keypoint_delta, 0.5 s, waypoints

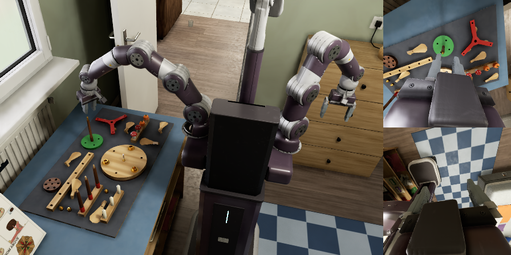R 675 852 1121, 0 100 0, 98 0 -21, 94. L -434 939 1214, -18 97 19, 71 0 70, 30. Base. Camera 1166, 3 65 76, 100 -5 0

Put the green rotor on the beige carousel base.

R500500500500500500500500500 L484518498500500500500500500 B500501500
